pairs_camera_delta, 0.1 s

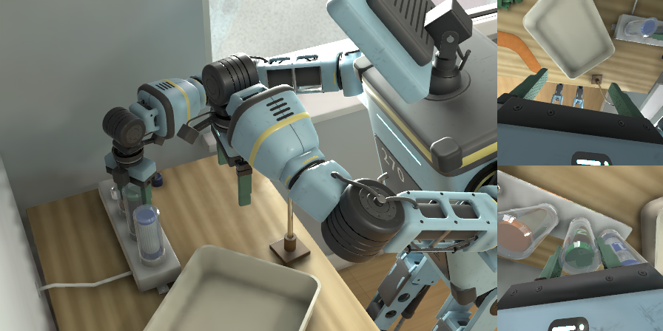R -263 78 1552, 1 77 63, 85 33 -42, 57. L -27 22 1196, 1 77 64, -33 -60 73, 110. Base. Camera 1201, -1 -77 -63

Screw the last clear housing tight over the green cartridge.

R: position x=+0 y=+0 z=+1 rotation rx=+0.0 ry=+2.1 rz=+2.0 grip=-6 | L: position x=+0 y=+0 z=+0 | base forward=+0 left=+0 turn_left=+0.0
